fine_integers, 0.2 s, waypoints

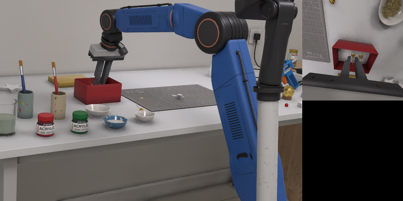R 1097 48 66, 34 0 -94, 0 100 0, 16. Camera -575 938 552, 79 -54 -27, -54 -84 9
109737,4795,6638,24,27945,-17,1629

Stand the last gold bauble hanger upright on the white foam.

109452,4728,8720,-6,27894,-173,1629
